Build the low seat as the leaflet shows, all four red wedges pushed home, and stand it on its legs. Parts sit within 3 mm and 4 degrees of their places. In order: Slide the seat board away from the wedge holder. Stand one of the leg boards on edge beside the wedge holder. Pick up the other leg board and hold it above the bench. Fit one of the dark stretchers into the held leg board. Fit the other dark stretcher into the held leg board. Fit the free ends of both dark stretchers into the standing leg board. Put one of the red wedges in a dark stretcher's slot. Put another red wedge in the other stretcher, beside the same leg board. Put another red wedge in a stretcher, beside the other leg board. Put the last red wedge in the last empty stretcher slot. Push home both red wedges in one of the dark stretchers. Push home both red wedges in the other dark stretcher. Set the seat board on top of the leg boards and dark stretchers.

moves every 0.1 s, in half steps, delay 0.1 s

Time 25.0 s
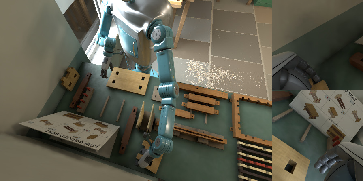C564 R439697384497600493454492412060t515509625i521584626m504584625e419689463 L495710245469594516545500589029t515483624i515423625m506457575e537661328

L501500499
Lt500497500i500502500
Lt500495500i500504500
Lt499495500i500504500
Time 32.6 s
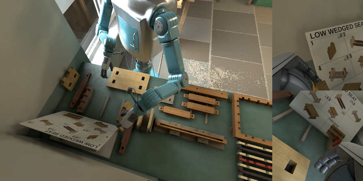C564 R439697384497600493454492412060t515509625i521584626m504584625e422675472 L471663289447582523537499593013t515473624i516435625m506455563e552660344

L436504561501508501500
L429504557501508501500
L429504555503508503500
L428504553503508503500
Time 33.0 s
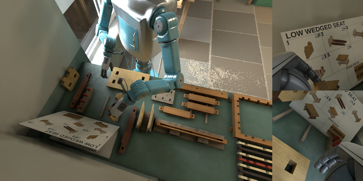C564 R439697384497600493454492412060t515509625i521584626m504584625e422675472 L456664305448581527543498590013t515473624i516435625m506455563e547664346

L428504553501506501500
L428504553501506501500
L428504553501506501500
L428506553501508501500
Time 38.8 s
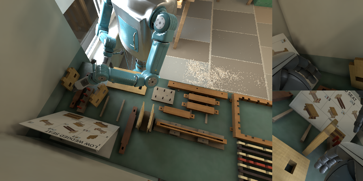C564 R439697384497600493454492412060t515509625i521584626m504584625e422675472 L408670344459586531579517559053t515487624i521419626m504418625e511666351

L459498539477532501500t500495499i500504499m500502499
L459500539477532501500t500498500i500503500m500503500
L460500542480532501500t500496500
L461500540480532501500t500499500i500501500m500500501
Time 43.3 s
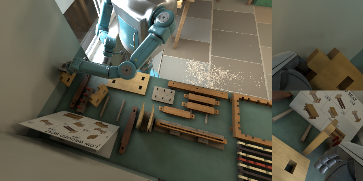C564 R439697384497600493454492412060t515509625i521584626m504584625e422675472 L377675372471596508592530474015t515469624i522439625m504438626e483639347

L503490500
hold
hold
R481498524t500505500i500496500m500495500 L524486497500506500500
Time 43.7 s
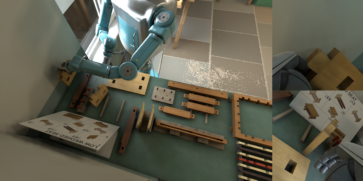C564 R439698384497600493454492412060t515509625i521584626m504584625e422675472 L378673371472596508592529474015t515469624i522439625m504438626e484638345

R459496549499502501500 L551470495499512499500
R444498568496504502500i500496500 L573458491497518497500
R437498575496504502500t500507499i500496499 L586454489496522496500
R435496578497504503500t500501500i500499500e458476597 L594456488497524494500
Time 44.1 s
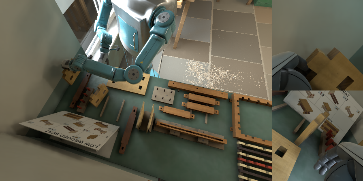C564 R430697394496599491453490413051t515514625i521580626m504580625e418675482 L390666370474596509589528464015t515469624i522439625m504438626e490637339

R436496577497504503500e459466595 L598462487497524494500
R444498568497502503500 L601470486497524494500
R453498555499502501500 L603478488494526495500
R468498538499502501500 L603486488495526493500
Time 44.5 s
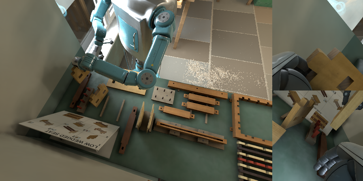C564 R417696410494599488451487414049t515515625i521579626m504580625e410669503 L411659367478597510582524449015t515469624i522439625m504438626e505634330

R479498524 L604490486497526494500
R489500512 L604492486497526494500
L601492486495526493500
R500500500 L590494490497524494500e567480488
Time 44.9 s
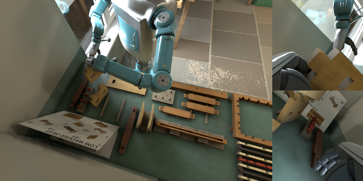C564 R413696414493599488451486414050t515515625i521579626m504580625e408665511 L433657365483598510572519433015t515469624i522439625m504438626e521632325

L576494491496520496500
L555494493497514497500
L537496495500510497500
L518498498
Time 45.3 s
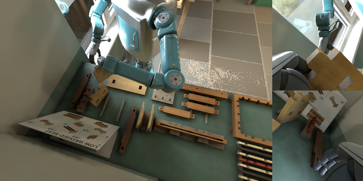C564 R413696414493599488451486414050t515515625i521579626m504580625e408665511 L447656363486599509564516425015t515469624i522439625m504438626e534628323

hold
L501500501
hold
B500500501
Lt500484495i499509497m501506497 B499501507
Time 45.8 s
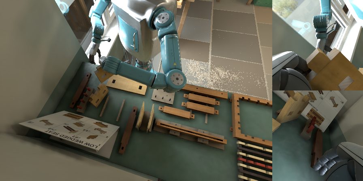C564 R413696414493599488451486414050t515515625i521579626m504580625e408665510 L449656363488599510562516423015t515469624i522439625m504438626e536628323

B498502519
B497504533
B496506546
B495507556
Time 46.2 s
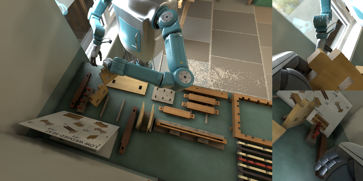C564 R416696409494599487456486412050t515515625i521579626m504580625e406665505 L455656360487599509567515427015t515469624i521439625m504438625e544628325

B494508563
B493508568
B493508571
B493508572
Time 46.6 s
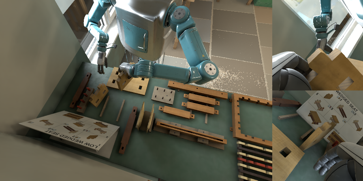C564 R433696390497599487476486404050t515515625i521579626m504580625e402665484 L482656350485599506581516444015t515469624i521439625m505438625e572628334

B493508569
B494508562
B495507554
B496505544
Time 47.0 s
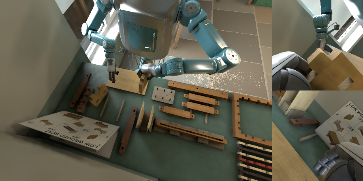C564 R452696375499599486496486401050t515515625i521579626m504580625e402665460 L508656347484599503591516461015t515469624i521439625m505438625e601628350

B497503532
B498502519
B500501508
B501501509
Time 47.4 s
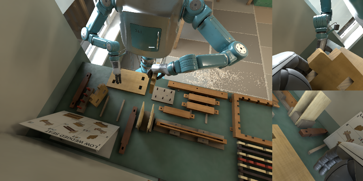C564 R461696371501599486505486401050t515515625i521579626m504580625e404665449 L519656347484599502594516469015t515469624i521439625m505438625e613628361

B502503521
B503505535
B503507548
B504508558
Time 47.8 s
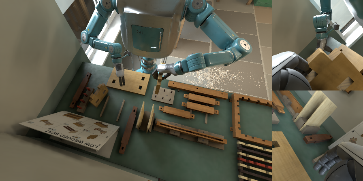C564 R469696365502599486513486402050t515515625i521579626m504580625e405665441 L529656346484599500596515477015t515469624i521439625m505438625e619628366

B504508565
B505509569
Lt502483495 B505510571
B505510571
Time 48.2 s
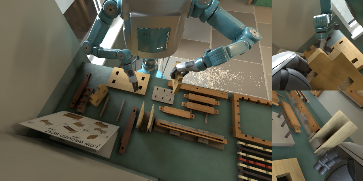C564 R491696354505599487533486407050t515515625i521579626m504580625e413665416 L554656348484599497599515497015t515469624i521439625m505438625e638628385

B504509568
B504508562
B504507553
B503506543
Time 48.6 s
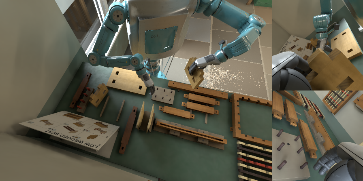C564 R515696348507599488551486415050t515515625i521579626m504580625e427665392 L578656355485599494597516518015t515469625i521439625m505439625e653628409

B502504531
B501502517
hold
hold
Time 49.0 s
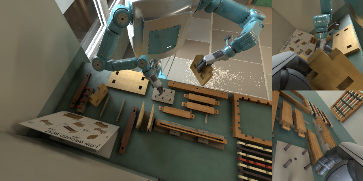C564 R525696347508599489558486420050t515515625i521579626m504580625e435665381 L587656359486599493595516525015t515469625i521439625m505439625e658628421

hold
hold
R473498489500492500500
R442496475501484501500
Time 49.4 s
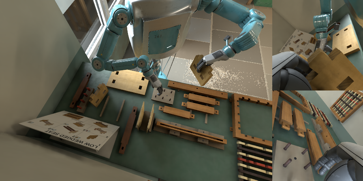C564 R524696347508599489558486420050t515515625i521579626m504580625e434665382 L586656359486599493596516525015t515469625i521439625m505439625e658628421

R418494466503478503500
R406492461503474503500
R401490454501472501500
R403490450501474501500
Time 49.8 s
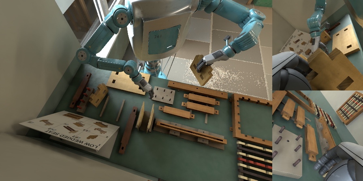C564 R506695339508599492572489431050t515515625i521579626m504580625e417647382 L586656359486599493596516525015t515469625i521439625m505439625e658628421

R409492439503476503500
R419492429503476503500
R431492416501478501500
R444494406500482500500
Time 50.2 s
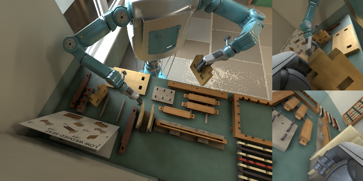C564 R489693327507600494582491443050t515515625i521579626m504580625e408628383 L586656359486599493596516525015t515469625i521439625m505439625e658628421

R460496401500484500500
R471498398501486501500
R478498399501486501500
R483498406500484500500
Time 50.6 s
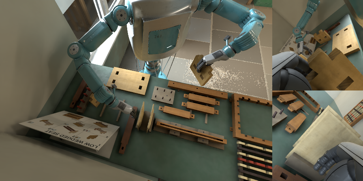C564 R479692303508600496589491455050t515515625i521579626m504580625e414633375 L586656359486599493596515525015t515469625i521439625m505439625e658628421

R489498420499484501500
R494504435499484501500
R499520445499484501500
R499536453499484501500
